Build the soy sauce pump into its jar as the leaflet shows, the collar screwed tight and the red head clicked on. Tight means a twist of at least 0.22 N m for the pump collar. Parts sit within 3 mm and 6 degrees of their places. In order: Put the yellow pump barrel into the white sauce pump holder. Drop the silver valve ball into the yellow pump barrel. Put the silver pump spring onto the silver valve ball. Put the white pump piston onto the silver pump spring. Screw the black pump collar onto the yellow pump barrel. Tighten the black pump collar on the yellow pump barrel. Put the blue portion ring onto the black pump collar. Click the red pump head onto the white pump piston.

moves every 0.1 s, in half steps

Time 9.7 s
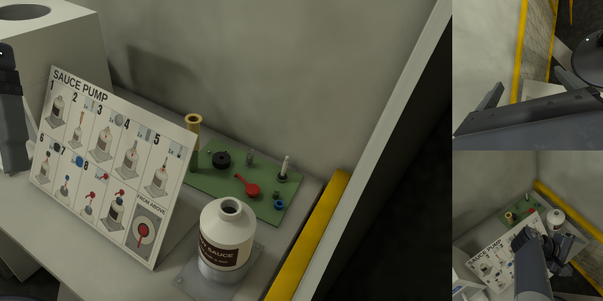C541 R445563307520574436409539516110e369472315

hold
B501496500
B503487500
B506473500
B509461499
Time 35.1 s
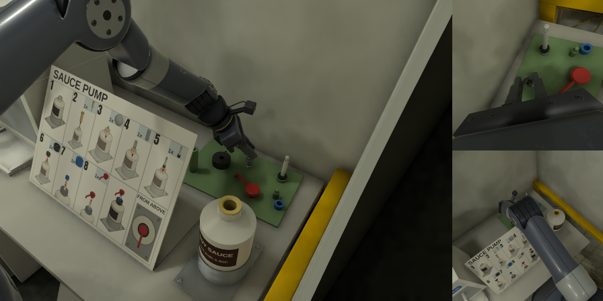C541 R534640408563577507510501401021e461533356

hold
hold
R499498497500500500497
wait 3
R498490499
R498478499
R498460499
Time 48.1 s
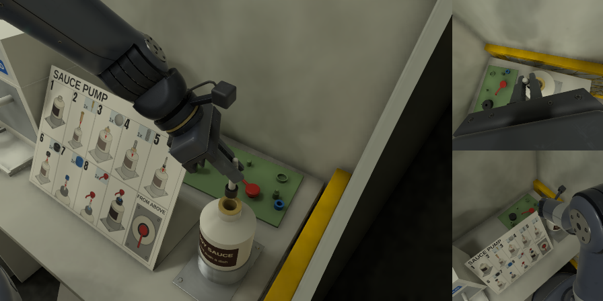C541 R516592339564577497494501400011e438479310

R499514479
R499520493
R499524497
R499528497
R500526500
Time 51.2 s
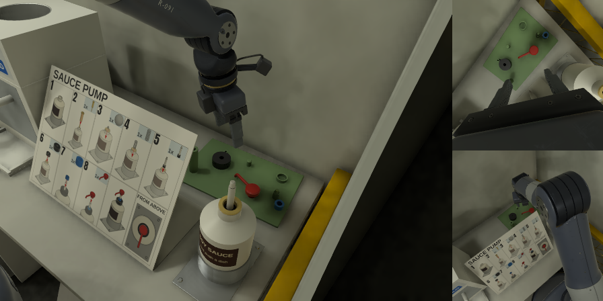C541 R515606384518598510545500411070e453494329

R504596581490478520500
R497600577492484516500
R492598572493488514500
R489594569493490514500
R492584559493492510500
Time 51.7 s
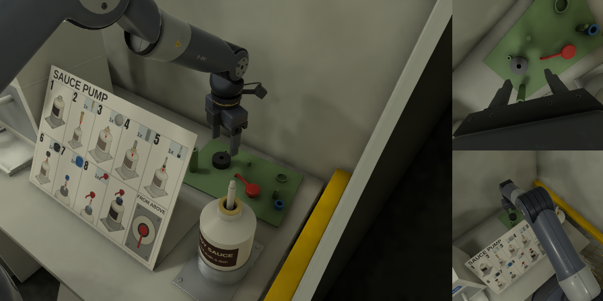C541 R513634406502600502557501418070e465528351

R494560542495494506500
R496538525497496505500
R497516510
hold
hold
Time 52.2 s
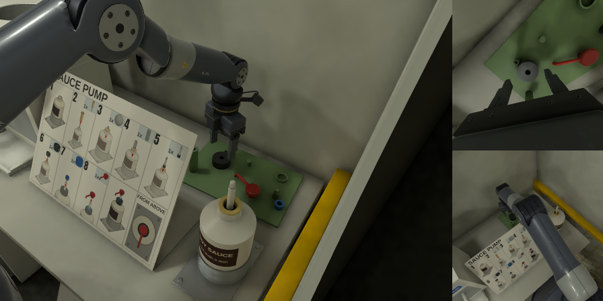C541 R512639409499600500559501419070e466536354

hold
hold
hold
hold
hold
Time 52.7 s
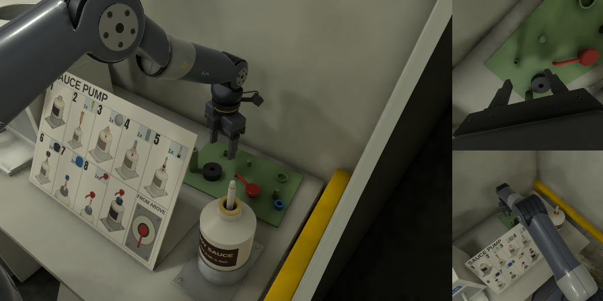C541 R512639409499600501559501419070e466536354

hold
R491502482500508500500
R482508466500516500500
R476516454501522498500
R475526453500524500500
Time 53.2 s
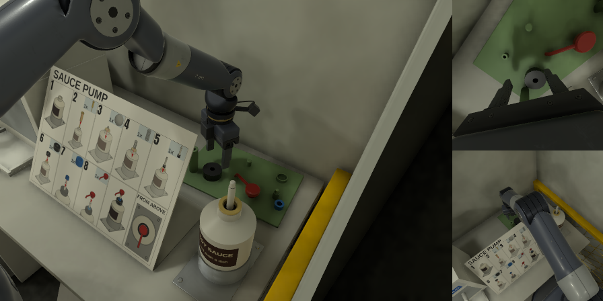C541 R509642402500600501548501412070e465531352

R483532467500516500500
R494532486500506500491
R499530497
R498526499
R498514499
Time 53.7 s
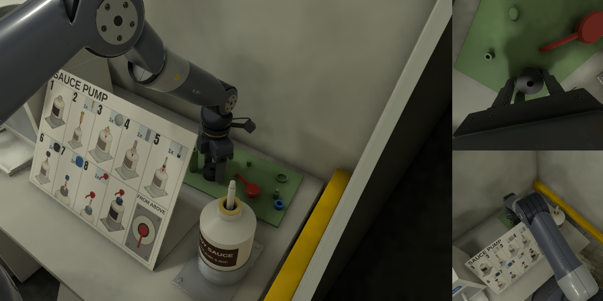C541 R507650399500600500544501410061e466533352

R500502500
hold
R499500497500500500487
hold
hold
R500498500
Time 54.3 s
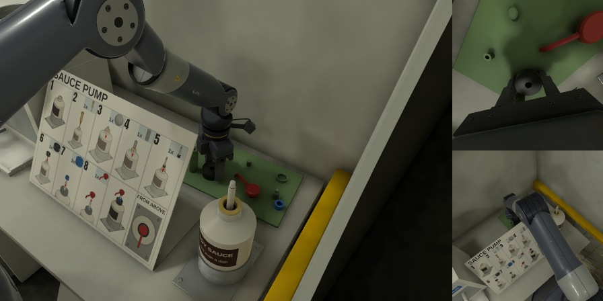C541 R507651399500600500544501410051e466533352

hold
R498498499500500500497
R499498497
hold
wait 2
R500480500
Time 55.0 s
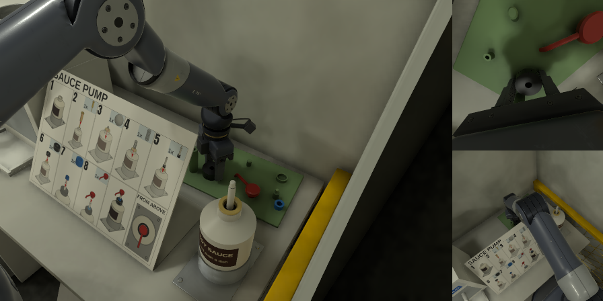C541 R507650399500600500544500410051e466533352

R501458498
R504440488
R508430475500502500500
R517418457500506500500
R524410440500508500500
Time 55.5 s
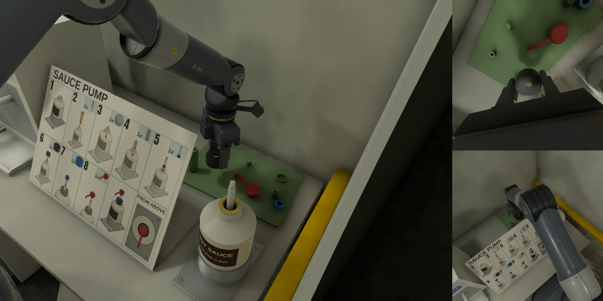C541 R510632393500600501541501409051e465521346

R526410428500508500500
R523414424500510500500
R520414422499512502500
R513414421499512502500
R505416420498514499500
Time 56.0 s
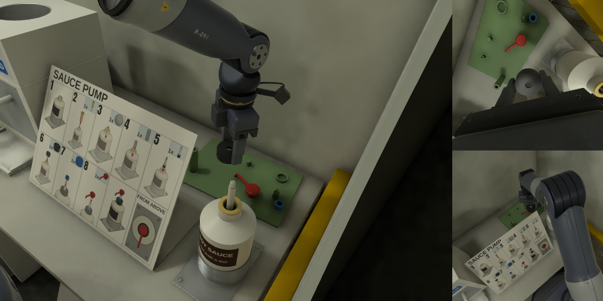C541 R516609372500600501532501405051e462502330

R495420417498514499500
R486424414500514500500
R478432412499514502500
R472444414499514502500
R472458423500512500500
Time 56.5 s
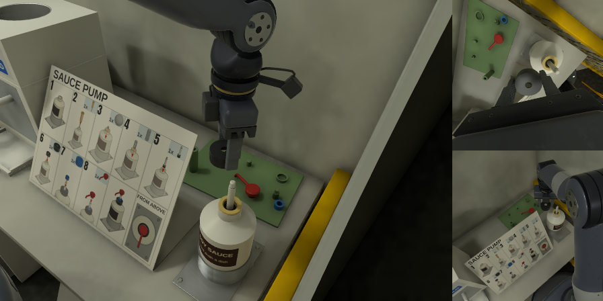C541 R511591349500600501519501402051e452486314

R477474443498508499500
R486488466497504501500
R493496483499502502500
hold
hold
hold
